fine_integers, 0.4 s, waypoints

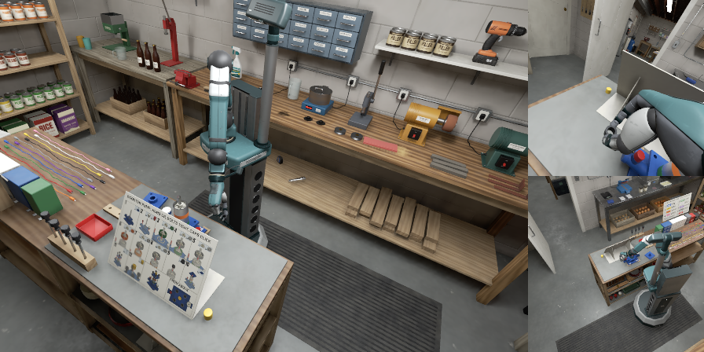R 360 387 184, -14 31 -94, 91 42 0, 8, tips 15 30 124, 15 61 126, 6 44 66. Base. Camera 857 1003 1008, -60 -52 -61, -70 70 9
36003,38699,18394,-15332,-23930,-2677,763,1525,2989,12442,1538,6095,12574,638,4410,6568,0,0,0

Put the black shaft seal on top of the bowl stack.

43231,26535,24129,-18775,-21779,-3163,0,1584,3686,12265,1630,5362,12373,629,4405,6548,0,1,0
